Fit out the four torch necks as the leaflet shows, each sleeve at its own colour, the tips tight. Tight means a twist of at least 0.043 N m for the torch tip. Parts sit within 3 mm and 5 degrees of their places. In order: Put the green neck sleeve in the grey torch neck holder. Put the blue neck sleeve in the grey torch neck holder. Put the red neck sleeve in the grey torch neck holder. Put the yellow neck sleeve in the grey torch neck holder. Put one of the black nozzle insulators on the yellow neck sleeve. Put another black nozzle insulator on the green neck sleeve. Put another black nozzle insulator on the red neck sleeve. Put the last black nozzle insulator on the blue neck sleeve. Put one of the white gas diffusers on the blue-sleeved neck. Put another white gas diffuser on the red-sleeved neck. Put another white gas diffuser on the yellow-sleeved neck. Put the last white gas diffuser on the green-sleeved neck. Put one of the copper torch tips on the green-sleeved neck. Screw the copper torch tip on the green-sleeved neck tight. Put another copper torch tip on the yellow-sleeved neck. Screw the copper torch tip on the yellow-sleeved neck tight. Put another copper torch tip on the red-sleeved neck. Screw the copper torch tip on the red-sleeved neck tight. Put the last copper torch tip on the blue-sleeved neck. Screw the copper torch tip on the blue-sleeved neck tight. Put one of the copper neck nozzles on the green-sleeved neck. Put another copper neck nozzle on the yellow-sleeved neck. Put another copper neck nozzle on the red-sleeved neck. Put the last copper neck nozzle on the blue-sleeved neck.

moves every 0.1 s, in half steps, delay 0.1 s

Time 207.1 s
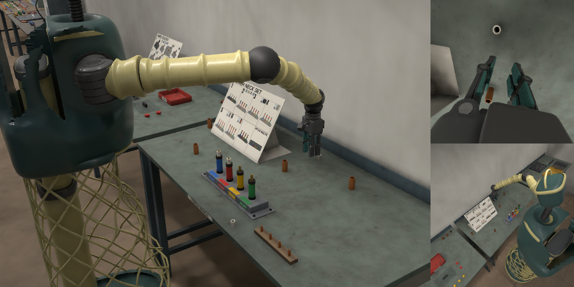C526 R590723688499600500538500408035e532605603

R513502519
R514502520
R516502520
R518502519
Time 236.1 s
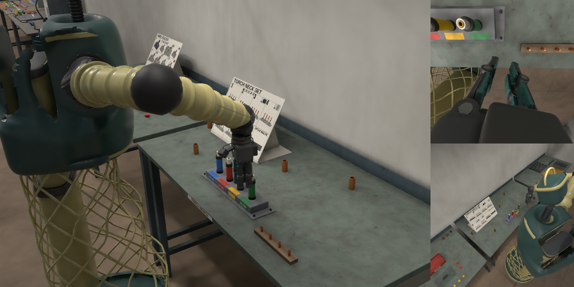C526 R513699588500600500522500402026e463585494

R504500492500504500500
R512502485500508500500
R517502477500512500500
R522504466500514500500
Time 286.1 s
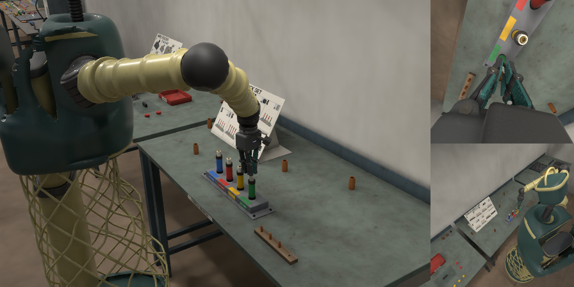C526 R521704616500600500577500563008e490580520

R503500503499548498500
R503500503500536500500
R503500501500524500500
R501500502500512500500
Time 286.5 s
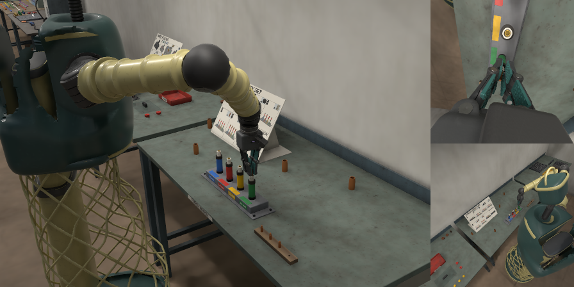C526 R521704617500600500594500535008e491581520

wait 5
R501500502
hold
hold
R501500502500500500515
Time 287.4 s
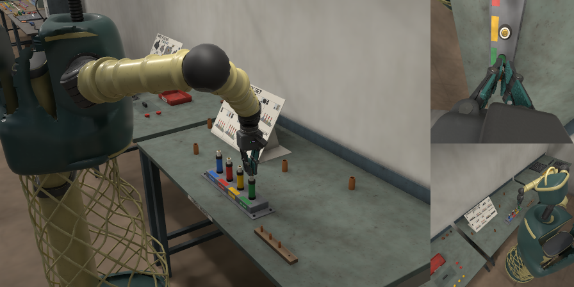C526 R521704617500600500595500532008e491581520

R501500502500500500513
hold
hold
R498500501500490500500
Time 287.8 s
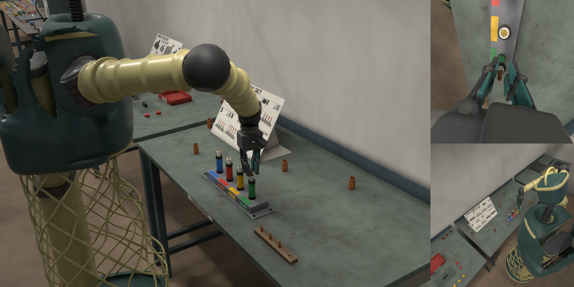C526 R522704617500600500595500532022e491581520

R497500499500474500500
R496500500500454500500
R495500498500434500500
R493500494500420500500e493500494
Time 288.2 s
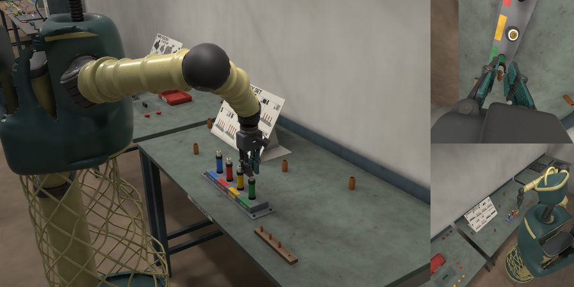C526 R521704617500600500583500556022e491581520

R493498492500410500500
R493498492500404500500
R495498493500404500500
R498500494500404500500e495500493
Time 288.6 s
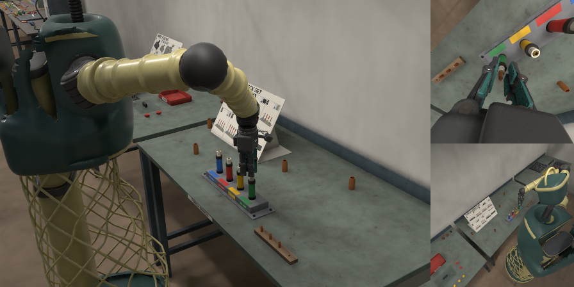C526 R520704615500600500527500596022e490580519

R502500493500402500500
R503500490500402500500
R503500490500404500500
R504500494500404500500e494500496
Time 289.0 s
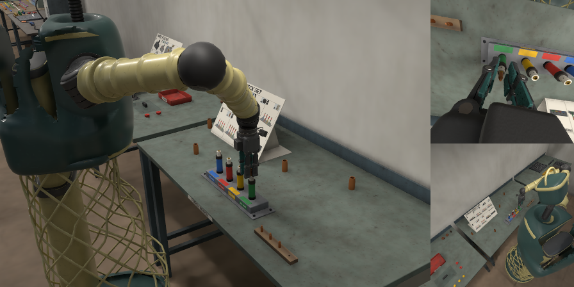C526 R520704613500600500455500589022e489579518

R505498496500404500500
R507498495500402500500
R509498497500402500500
R508500499500404500500
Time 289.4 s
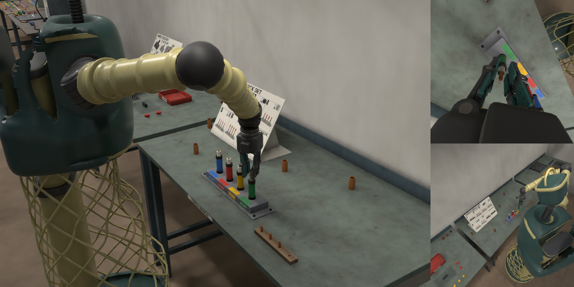C526 R521704611500600500406500534022e488579517

R509500501500404500500e503502503
R509500501499404498500
R510500503499402498500
R508500505498402501500
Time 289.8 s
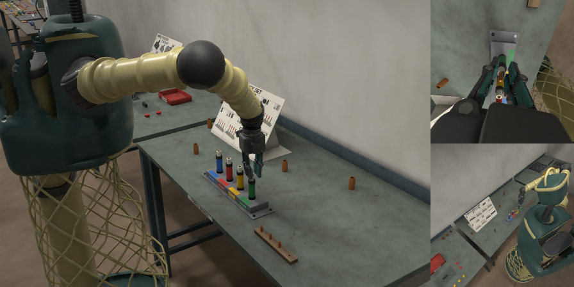C526 R523704611500600500408500462022e488578518

R507500508498404501500e507500508
R506498511500402500500
R503498509500400500500
R502498510500400500503
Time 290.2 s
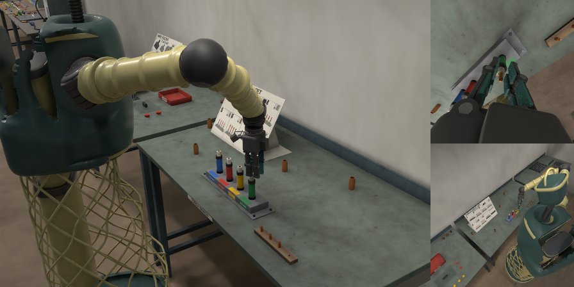C526 R525704613500600500459500409022e490578520

R500500511500400500500
R498500511500400500492e507502506
R495500510500404500500
R495500508500414500492
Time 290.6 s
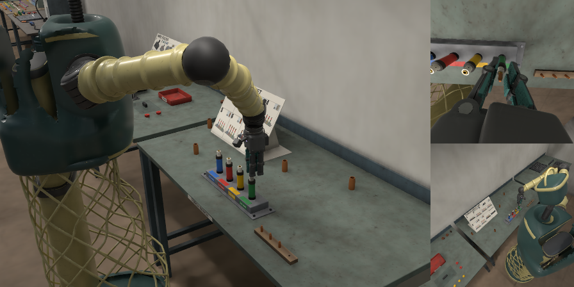C526 R525704615500600500534500406016e491578522

R496500508500432500500
R498500505500450500487
R497500503500470500500
R498500501500488500500
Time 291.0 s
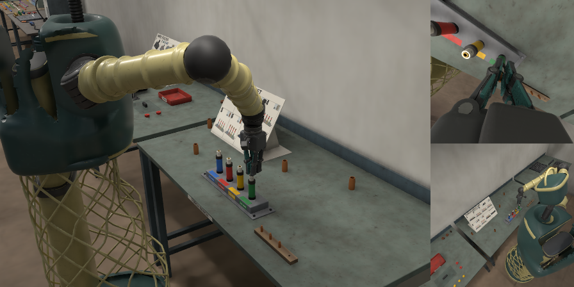C526 R525704616500600500573500432009e492577523

hold
hold
R499500498500516500500
R501500497500532500500
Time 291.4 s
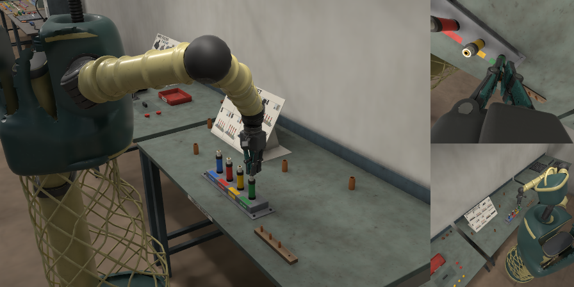C526 R524704616500600500574500433008e492577523

R501500497500536500500e498506494
R501500497500536500500
R501500497500538500500
R501500497500538500500
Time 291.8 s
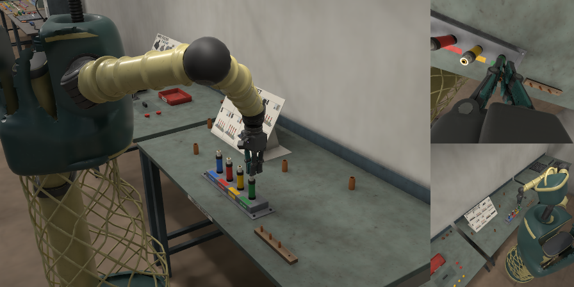C526 R525704616500600500553500415008e492578523

R499500498500536500500
R499498498500536500500
R499498498500536500500
R499500498500536500500
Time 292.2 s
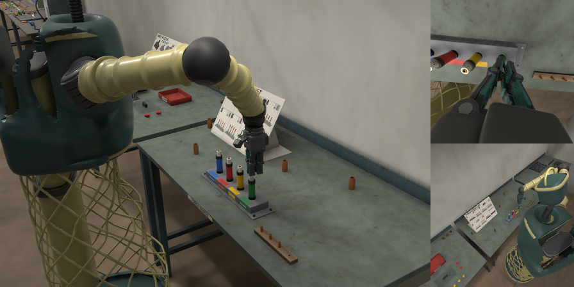C526 R525704615500600500527500404008e491577522

R499498498500534500500
R499498498500534500500
R499500498500536500500
R497500499500536500500e498506494
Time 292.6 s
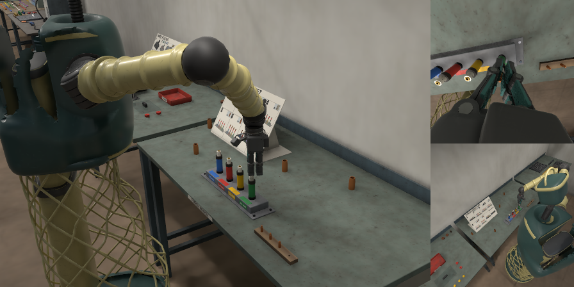C526 R525704614500600500500500400008e491577522

R497500499500536500500
R497498499500536500500
R497498499500536500500
R497498499500536500500
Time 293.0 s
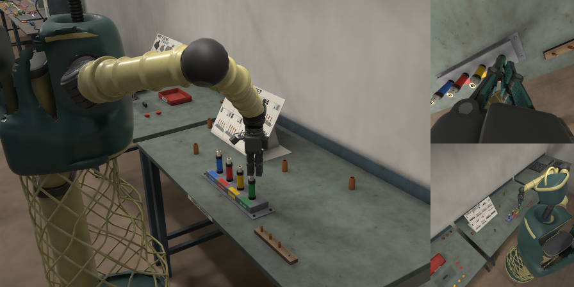C526 R525704613500600500472500404008e490578521

R497500499500536500500
R497500499500534500500
R496498501500526500500
R498498501500516500500
